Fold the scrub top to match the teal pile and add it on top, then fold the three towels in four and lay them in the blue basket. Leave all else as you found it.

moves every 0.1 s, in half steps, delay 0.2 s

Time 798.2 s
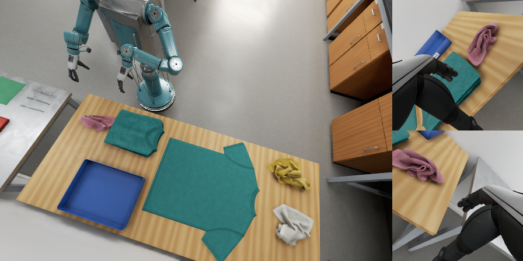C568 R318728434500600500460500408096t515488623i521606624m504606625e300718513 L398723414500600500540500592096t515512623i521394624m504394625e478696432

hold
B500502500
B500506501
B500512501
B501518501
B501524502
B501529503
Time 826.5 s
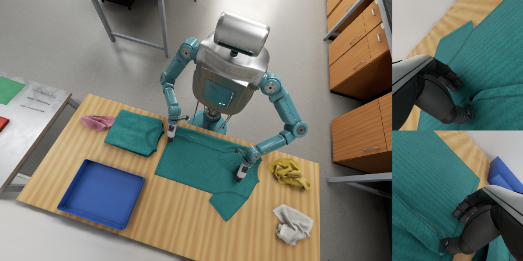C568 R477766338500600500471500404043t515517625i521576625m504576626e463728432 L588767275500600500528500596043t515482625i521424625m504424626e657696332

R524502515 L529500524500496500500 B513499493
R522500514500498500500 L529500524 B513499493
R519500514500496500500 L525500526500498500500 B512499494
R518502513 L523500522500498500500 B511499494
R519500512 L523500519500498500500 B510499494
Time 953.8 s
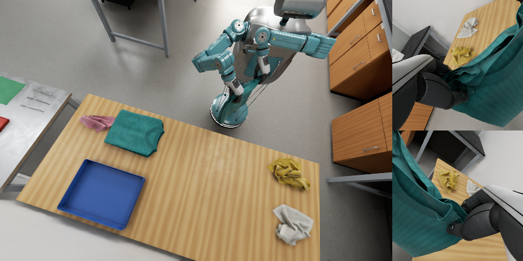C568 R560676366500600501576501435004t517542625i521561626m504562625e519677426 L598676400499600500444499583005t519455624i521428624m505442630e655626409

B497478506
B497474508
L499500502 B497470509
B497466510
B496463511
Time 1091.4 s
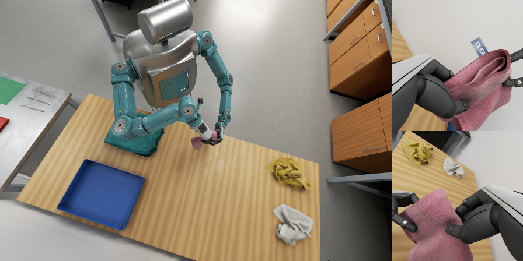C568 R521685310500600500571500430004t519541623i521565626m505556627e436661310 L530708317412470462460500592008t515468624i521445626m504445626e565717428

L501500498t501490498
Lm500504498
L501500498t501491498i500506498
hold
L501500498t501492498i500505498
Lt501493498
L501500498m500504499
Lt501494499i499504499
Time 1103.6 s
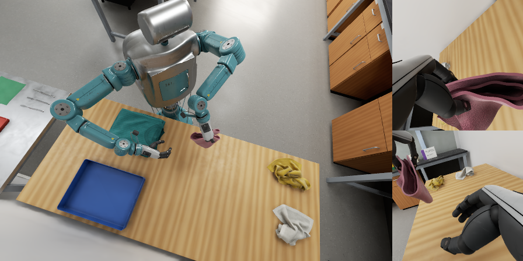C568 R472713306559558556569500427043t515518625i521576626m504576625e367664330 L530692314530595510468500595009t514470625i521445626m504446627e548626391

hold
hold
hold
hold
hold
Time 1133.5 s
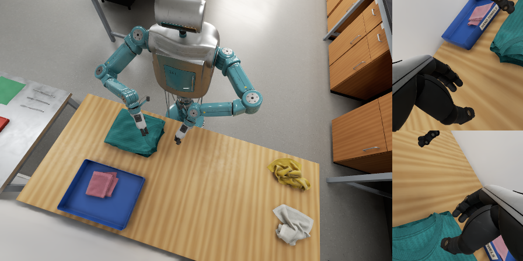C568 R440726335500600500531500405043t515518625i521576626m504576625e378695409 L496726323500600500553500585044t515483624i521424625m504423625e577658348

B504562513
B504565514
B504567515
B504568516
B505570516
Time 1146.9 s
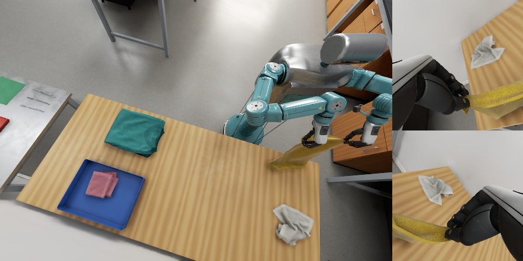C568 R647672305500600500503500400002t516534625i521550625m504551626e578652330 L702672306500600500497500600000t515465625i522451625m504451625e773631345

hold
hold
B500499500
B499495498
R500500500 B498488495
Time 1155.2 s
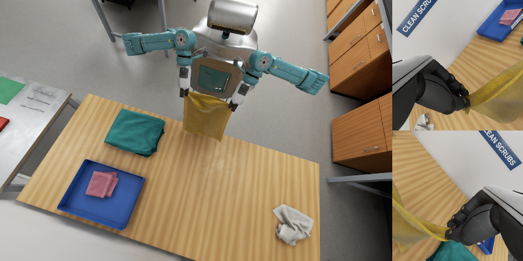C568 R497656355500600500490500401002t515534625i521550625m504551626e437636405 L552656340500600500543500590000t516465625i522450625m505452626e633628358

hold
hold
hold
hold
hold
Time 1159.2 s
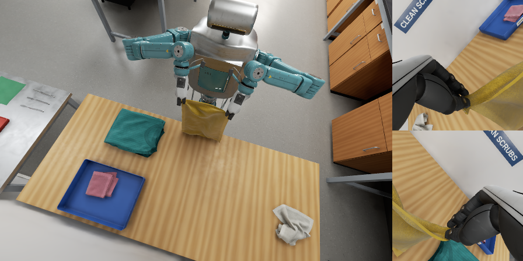C568 R494664347500600500487500401002t515534625i521550625m504551626e436641403 L549664331500600500540500592000t516465625i522450625m505452626e630632355

R485540459 L487540458
R487538458 L487538458e490516490
R487540458 L485540459e489512492
R487540460 L487540460e484522488
R487542460 L487542460e488524489
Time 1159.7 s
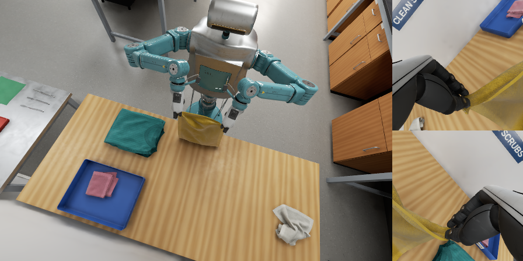C568 R490674335500600500487501401002t515534625i521550625m504551626e436648401 L545674320500600500540500592000t516465625i522450625m505452626e627638351

R487542458 L488540459
R487540460 L488540459
R489542462 L489542462
R487542460e506518492 L487542460
R487542460e511512488 L487542460
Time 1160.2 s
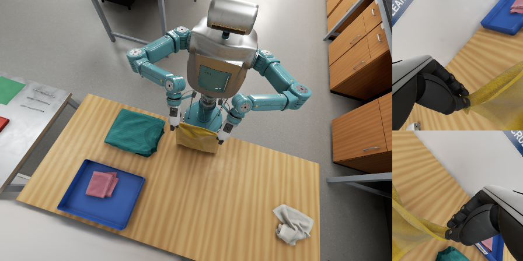C568 R486686324500600501487501401002t515534625i521550625m504551626e438654398 L541686309501600500540500591000t516465625i522450625m505452626e622644348

R487542460 L487542460
R489540462 L489540462
R489542462 L489544462
R487542460 L487542460
R485542459 L487542460
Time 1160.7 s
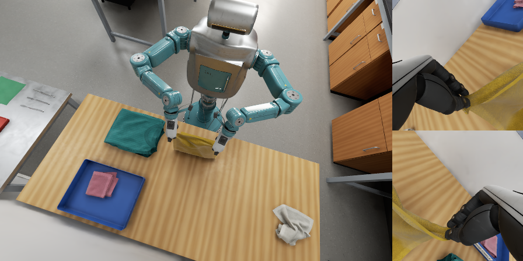C568 R483697314500600501487501401002t515534625i521550625m504551626e441659395 L538697298500600500540500592000t516465625i522450625m505452626e617650346

R489542462 L487542460
R489542462 L489542462
R487544460 L489542462
R487542460 L487542460
R486542462 L487542460e463522500
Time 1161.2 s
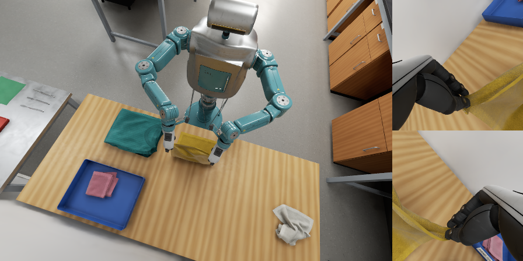C568 R479709303500600501487501401002t515534625i521550625m504551626e447665391 L534709287500600500540500592000t516465625i522450625m505452626e609657344

R487542460 L487542460e457520501
R487542463 L487540463
R491532471 L490534470
R494524478 L494524478
R497512488 L496512489
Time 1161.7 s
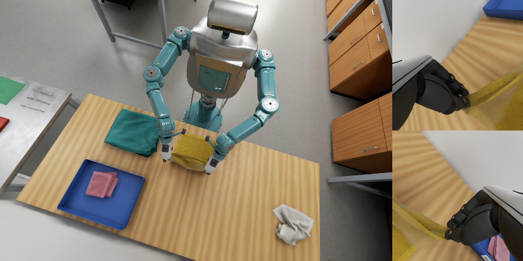C568 R476720292500600501487501401002t515534625i521550625m504551626e456671386 L531720277500600500540500591000t516465625i522450625m505452626e598664344

hold
hold
hold
hold
hold
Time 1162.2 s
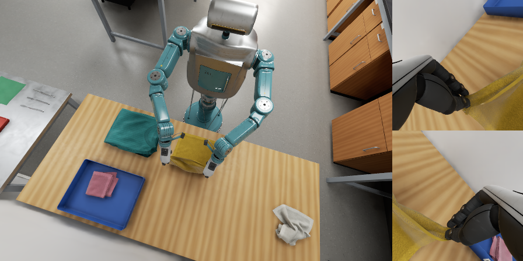C568 R475724289500600500487500401002t515534625i521550625m504551626e460672384 L530724274500600500540500592000t516465625i522450625m505452626e593667345

R500500500500502500500
hold
hold
hold
hold
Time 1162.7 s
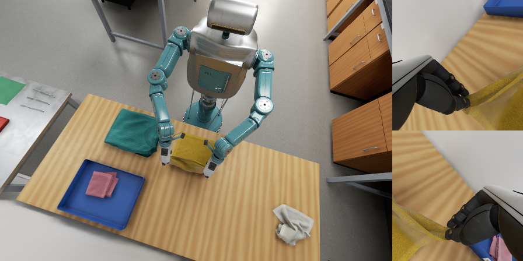C568 R475724289500600500486500401002t515534625i521550625m504551626e460672384 L530723274500600500540500592000t516465625i522450625m505452626e594667345

hold
hold
R506498509 L506498509
R511496518500502500500 L511496518500498500500
R516496532500504500500 L517496530502494501500
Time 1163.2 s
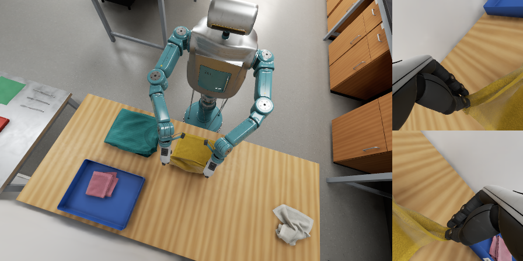C568 R475724289500600500486500401002t515534625i521550625m504551626e460672384 L530723274500600500540500592000t516465625i522450625m505452626e594667345

R522498541500506500500e461494519 L523498539502494501500
R524500545500508500500 L524500545500494500500
R522502544500508500500 L524504545500492500500
R521512543501508498500 L521512543501492498500
R519522539503508500500 L519520539501494498500e526498502
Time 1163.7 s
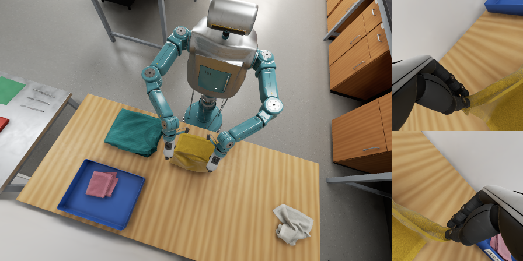C568 R480723298500600499482499402002t515534625i521550625m504551626e452672388 L535723282500600500536500593000t516465625i522450625m505452626e606665344

R515530536502506501500 L515528536502494501500e523502502
R515534534500506500500 L516532532502494501500
R515536531501508498500 L516538532501494498500
R513536530501506498500 L513538530501494498500
R515538531502506501500 L513540530500494500500
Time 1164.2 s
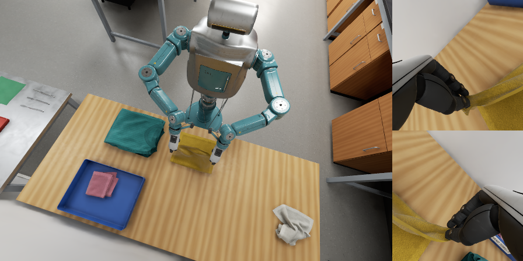C568 R485729309500600500475500403002t515534625i521549625m504551626e447675392 L540729293500600500530500595000t516465625i522450625m505452626e614665345

R513538530500506500500 L515538531500494500500
R513536532500508500500 L513536532500494500500
R512534534500508500500 L513534532500494500500
R514534535500508500500e498514506 L515534534501494498500
R514534535502508501500 L515532534500494500500
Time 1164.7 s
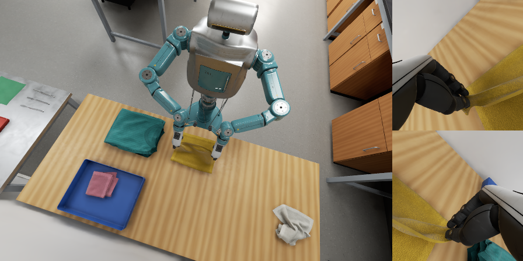C568 R488739317500600500468500405002t515534625i521549625m504551626e446681394 L544739301500600500524500597000t515465625i522451625m505452626e618671346

R514532535502508501500 L514532535500494500500e509512504
R515532536500508500500 L514532535502494501500e508512503
R515532536500508500500 L515532534503492500500
R514532535501508498500 L517532535501492498500
R514532535501508498500 L514532535500494500500
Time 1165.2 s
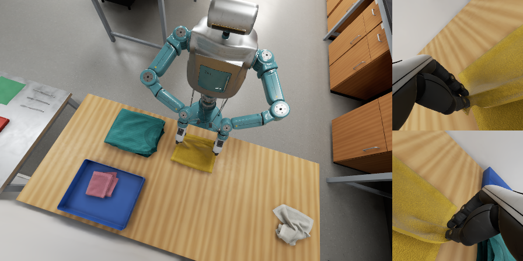C568 R492748327500600500461500408002t514534625i521549625m504551626e446686396 L547748310500600500519500598000t515465625i522451625m505452626e621675347

R513532537500508500500 L513534537500494500500
R513532537500506500500 L512532534500494500500
R511530536500506500500 L512530534500496500500
R509524529500506500500 L510526527500496500500
R506518522502504501500e504508501 L506518519
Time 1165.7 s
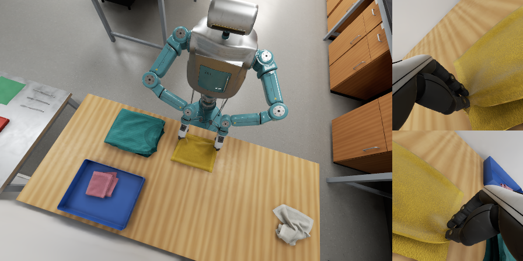C568 R496757336501600500455500411002t514534625i521549625m504551626e447693398 L551757320500600500512500599000t515465625i522451625m505452626e623681349

R503510510e504500498 L504510511
R500504503
hold
hold
hold
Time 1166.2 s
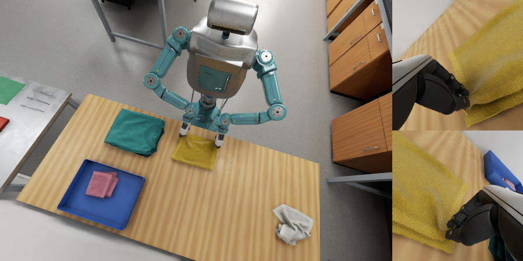C568 R497761341500600500452500412002t514534625i521549625m504551626e447695399 L553761324500600500510500599000t515465625i522451625m505452626e624684350

R500504500500502500500 L500504500500498500500
R500508500 L500508500
R500514500497502500500 L500514500498498499500e491504498
R500518500497502500500 L500518500498498499500e491506498
R500520500500502500500 L501520498499496502500e493510502
R500520500500504500500 L503520500
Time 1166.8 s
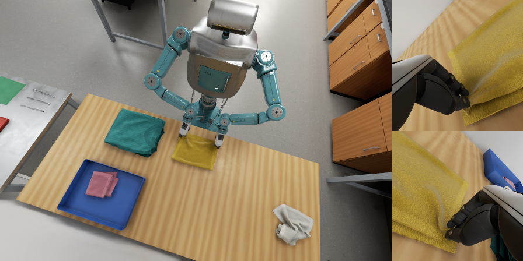C568 R497763341500600499451499413002t514534625i521549625m504552626e448696400 L553763324500600500509500600000t515465625i522451625m505452626e623685350

R502516501 L502516501500498500500
R502512501 L502514501498498499500
R500508500
hold
hold
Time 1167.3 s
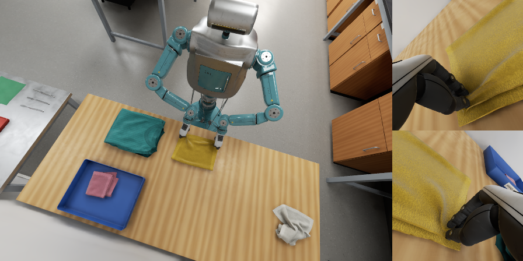C568 R497767341500600499449499414001t514533625i521549625m503552626e449698400 L553767324500600499507501600000t515465625i522451625m505452626e621687350

Ri499490496
R502504501t502511496i500497498m501500498 L500500500t501489497i498502499m499498499
Rt502498499i501512502m500511500 L500500503t500502498i500488501m499489500
R500502503t501490499i500521500m500520501 Lt500512499i499480500m499479500
R500502503t501488500i500522501m500517500 L500502503t501514499i499479499m500482500
R500502503t501487500i499520498 Li499481498m500486500
Rt500494500i499516497 L500500503t500506500i499487498
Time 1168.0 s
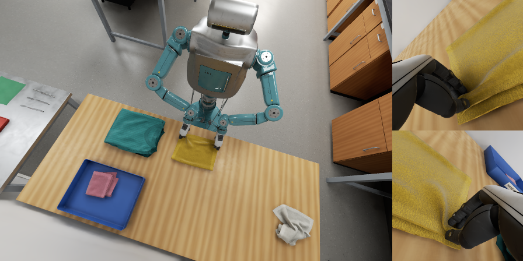C568 R497767342500600499449499414017t515529624i521559627m504565626e450699400 L554767325500600499507501600016t515469624i522439626m504439625e622687350

R502500501t500499500i499511497 Lt500503500
Lt500502501
R502498501i500499501 L500500503t500498501i500495501
R500498503t500501500i501494502 Lt500493500i501501502m500502500
Ri501493502 Lt501488498i501505501m500504499
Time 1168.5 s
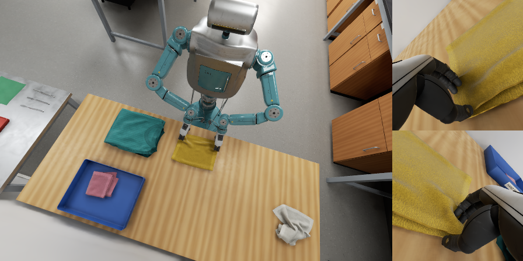C568 R498767342500600499449499414038t515522624i520579623m504572626e450699400 L554767325500600499507501600038t515479624i520423624m504429625e622688350

L499500502t501487497i500509500
R502500501 L500500503t500492498m500504499
Lt500498500i500502500m500502500
Lt499502501
Lt499503501
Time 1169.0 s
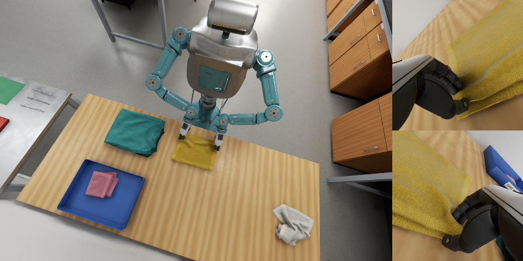C568 R498767342500600499449499414034t515522624i521572625m504572626e449699400 L554767326500600499506501600019t516465622i521429625m504433624e622688350

Lt500503501i500499500
L500500500503500500500t500503501
R499498502508500496500 L500496500510500500500
R500494503513500492500 L502494501516500499500t500502501i500499501
R498494506509500494500 L504496505511500498500
R497498510 L504498511t500508500i500501500m500495500
R498500513 L505500514m500495501
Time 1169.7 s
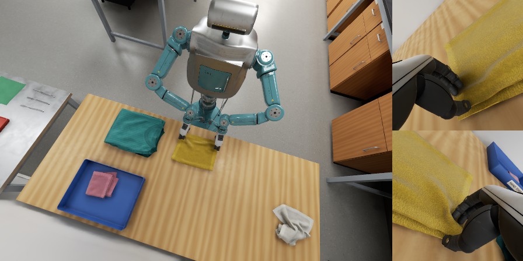C568 R498767343503600504449505414034t515522624i521572625m504572626e449698400 L554766327500600505506495600024t515470624i521428625m504434625e622686350

R499502514 L505500514
R499502514 L505500514
R499500512 L506500512
R499500512 L506502512
R499500514e494496501 L505500514
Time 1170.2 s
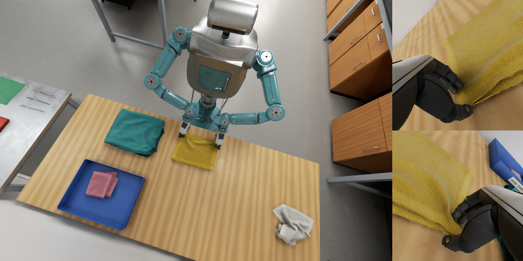C568 R498766346503600505449506414034t515522624i521572625m504572626e447698402 L555766330501600507507493600034t515478624i521429625m504429625e624687351

R499500514 L505500514
R499500512 L504500511
L502500507e501494498
hold
R499500502
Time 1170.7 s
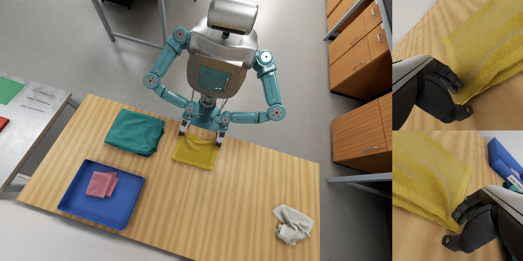C568 R497766350503600505449506414034t515522624i521572625m504572626e446698403 L557766333501600507507493600034t515478624i521429625m504429625e625687351

hold
R500498500
R500490500500496500500 L502492501500504500500
R499480502499490502500 L503480502497508500500
R496470505496484502500 L504468501496514502500
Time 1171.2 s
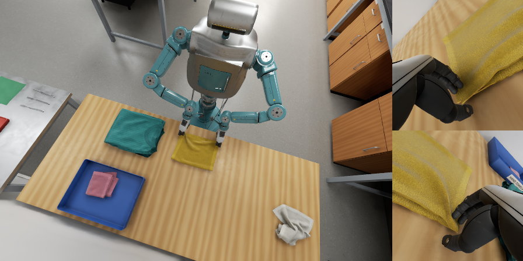C568 R497766350503600506449506414034t515522624i521572625m504572626e445698403 L557766333501600507507493600034t515478624i521429625m504429625e625686351

R492462507496480502500 L506462499494520501500
R489462504496480502500 L507460498496524499500
R489464502497484500500 L505464496497528500500
R492466501498484499500 L503466492499528502500e530464503
R490466503500484500500e477470508 L503466490499528502500
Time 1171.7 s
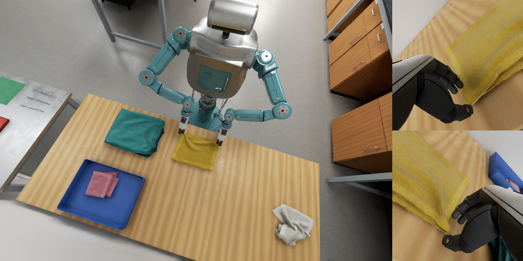C568 R496758351501600503462503408034t515522624i521572625m504572626e440693405 L558758333501600503521497598034t515478624i521429625m504429625e631681351

R489468502499484502500e477468508 L502468487500528500500
R489468502499484502500 L501468486500530500500
R487470500500484500500 L500470483499528502500
R486472499498484499500 L500472480499528502500
R487474500498484499500 L500474480500528500500
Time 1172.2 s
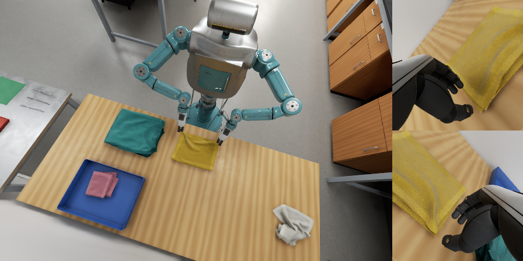C568 R493749352500600502477502403034t515522624i521572625m504572626e434686407 L559749330501600502547498588034t515478624i521429625m504429625e638672352

R487476500498484499500 L499476477500528500500
R484478498500484500500 L497478473499528502500
R482480497499486502500 L496480472499528502500
R487484498499488502500 L497486478500522500500
R491490498500490500500 L496490482500516500500e489480494
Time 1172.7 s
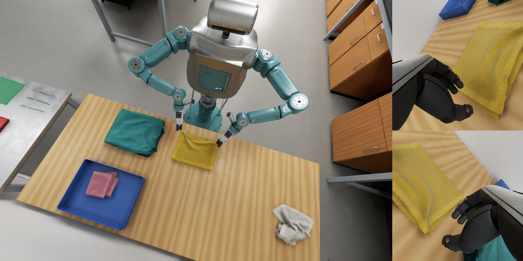C568 R489742352500600501492501400034t515522624i521572625m504572626e428680412 L558742324500600500569499573034t515478624i521429625m504429625e641665354

Le497486498
L500498497500502500500
hold
hold
R498500499 B501501500
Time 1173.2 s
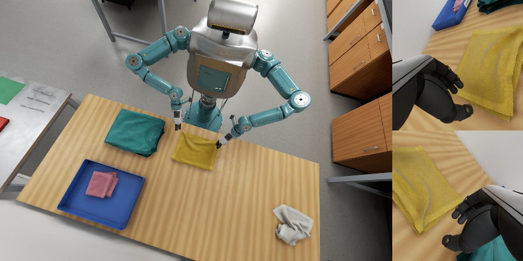C568 R487740351500600500499500400034t515522624i521572625m504572626e426678415 L557740321500600500577500563034t515478624i521429625m504429625e640661353

B510501501
B525500501
B538499502
B542500502
B536500502
B521500501
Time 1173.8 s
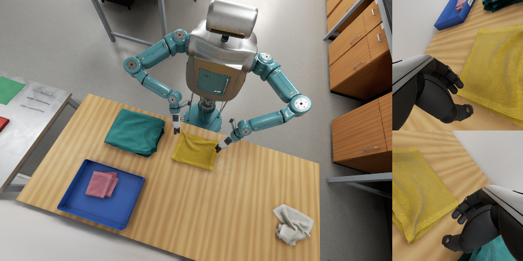C568 R484739342500600500499500400034t515522624i521572625m504572626e423678405 L555739312500600500577500564034t515478624i521429625m504429625e638661344

hold
hold
R502498504
hold
hold
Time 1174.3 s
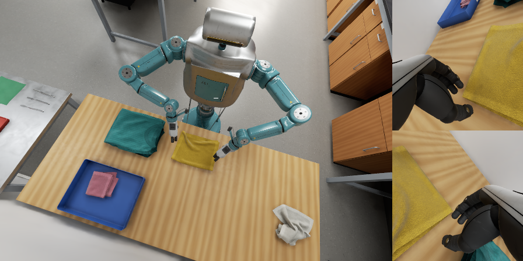C568 R482739331500600500499500400034t515522624i521572625m504572626e421678394 L553739302500600500577500564034t515478624i521429625m504429625e635661334

hold
hold
R507502500500492500500t500494500i500506500m500506500 L493502500500506500500t500506500i500494500m500494500
R516506499500484500500t500488500i500511500m500511500 L483506500500512500500t500511500i500489500m500488500
R526510499500476500500t500484500i500516500m500516500 L473510500500518500500t500516500i500484500m500484500
